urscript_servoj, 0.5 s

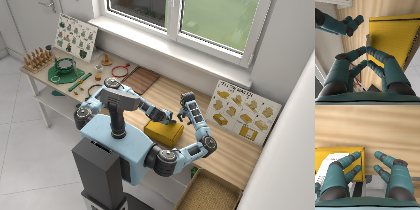R joints 67 26 -64 84 -119 97 -42, 557 -119 155, 14 0 -99, 3 -100 0, 30, tips 18 -23 131, 19 23 131, -19 23 131, -19 -23 131. L joints 88 15 -100 108 -135 86 -80, 493 -19 172, 64 2 -76, -76 -1 -64, 0, tips 19 4 131, 19 -8 130, -19 -6 131, -19 6 130. Torso joints 680. Base. Camera -536 -533 1492, 60 34 -72, 52 -85 3
servoj([1.1767, 0.4595, -1.1196, 1.4660, -2.0693, 1.6863, -0.7329]) # right
rq_move(187) # right
set_thumb([0.018, -0.023, 0.131]) # right
set_index([0.019, 0.023, 0.131]) # right
set_middle([-0.019, 0.023, 0.131]) # right
set_ring([-0.019, -0.023, 0.131]) # right
servoj([1.5408, 0.2549, -1.7503, 1.8905, -2.3591, 1.5079, -1.3901]) # left
rq_move(255) # left
set_thumb([0.019, 0.004, 0.131]) # left
set_index([0.019, -0.008, 0.130]) # left
set_middle([-0.019, -0.006, 0.131]) # left
set_ring([-0.019, 0.006, 0.130]) # left
set_torso([0.680])
set_base([0.000, 0.000, 0.0000])

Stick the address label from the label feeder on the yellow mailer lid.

servoj([1.1841, 0.3954, -1.1307, 1.4101, -2.0490, 1.7133, -0.7184]) # right
set_ring([-0.019, -0.024, 0.132]) # right
servoj([1.4895, 0.2407, -1.8127, 1.9413, -2.4327, 1.5251, -1.2979]) # left
rq_move(254) # left
set_thumb([0.019, -0.004, 0.127]) # left
set_index([0.019, 0.008, 0.122]) # left
set_middle([-0.019, 0.010, 0.122]) # left
set_ring([-0.019, -0.006, 0.123]) # left
set_base([0.000, 0.000, 0.0002])
